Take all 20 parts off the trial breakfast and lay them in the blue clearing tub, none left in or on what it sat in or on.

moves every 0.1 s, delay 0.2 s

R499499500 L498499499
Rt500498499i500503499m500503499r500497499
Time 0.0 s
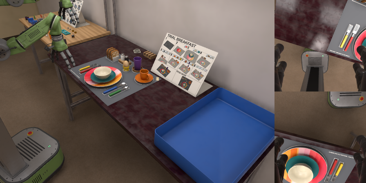C537 R384655532500600500416500554126t518426647i518574647m482574647r482426647e319616497 L372622632500600500584500446126t518574647i518426647m482426647r482574647e307575593

Rt500490495i500510495m500510495r500490495
Rt500481488i500520489m500520489r500480489
Rt500477483i500524484m500524484r500476484
Rt500481485i500520486m500520486r500480486
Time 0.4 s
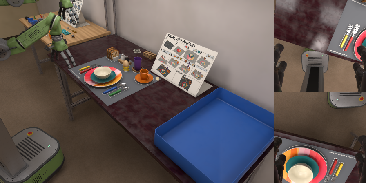C537 R384655532500600500416500554126t518421644i518579644m482579644r482421644e319616497 L372622632500600500584500446126t518574647i518426647m482426647r482574647e307575593

Rt500490491
hold
hold
Rt500501500 L497499500t500499500i500501500m500501500r500499500
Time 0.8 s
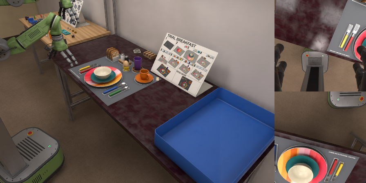C537 R384655532500600500416500554126t518399627i518602629m482602629r482398629e319616497 L372622632500600500584500446126t518574647i518426647m482426647r482574647e307575593

R499499505500497500500t500506505i500493504m500493504r500507504 L495501502500497500500t500494500i500506500m500506500r500494500
R501499511500493500500t500512510i500487508m500487508r500513508 L492504503500492499500t500488500i500512500m500512500r500488500
R503498518500489499500t500512510e511498506 L488507505500488499500t500488500i500512500m500512500r500488500
R503498523500485500500t500512509i500488507m500488507r500512507e513494508 L485509507500485500500t500491500i500511500m500511500r500489500
R504497526500483500500t500512508i500490507m500490507r500510507e515492510 L483510508500483500500t500494500i500509500m500509500r500491500
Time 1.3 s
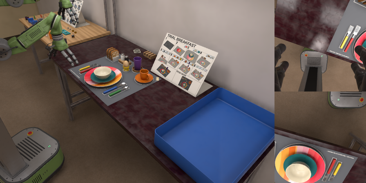C537 R385654535500600500413500550126t518404632i518596633m482596633r482404633e321616498 L371623633500600500587500451120t518568647i518432647m482432647r482568647e306576593

R503497528501483500500t500502501i500496503m500496503r500504503e514492511 L482511507500482500500t500495500i500504500m500504500r500496500
R501496528501483499500t500509504i500484507m500484507r500516507e513493511 L482510508500482500500t500495500i500504500m500504500r500496500
R499496526501482499500t500501501i500497502m500497502r500503502e512494511 L483510507500482500500t500499501i500511501m500511501r500489501
R497496526501482500500i500497502m500497502r500503502 L483510507500482500500t500503500i500501500m500501500r500499500
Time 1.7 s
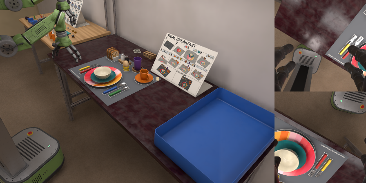C537 R387654546500600500404500527126t518418642i518584641m482584641r482416641e327613502 L364628637501600500597499474097t518557647i518444647m482444647r482556647e301583594

R494497524500483500500t500500501i500502500m500502500r500498500 L483510508500482501500t500500499i500501500m500501500r500499500
R490497523500483500500 L483511508500482501500t500498499i500496499m500496499r500504499
R488497521501483500500 L483511508500482500500
R485497519501482500500e501497505 L482511508500482500500
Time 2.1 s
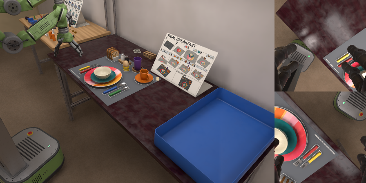C537 R386653558500600500400500500126t518420643i518579643m482579643r482421643e332611507 L357633640500600500600500502093t518557647i518448647m482448647r482552647e297589595

R483497517501482500500 L483510507500483500500
R480497513501483500500 L483510507500483500500
R479497511500483500500 L483510507500482500500
R477497508500483500500 L483511507500482500500
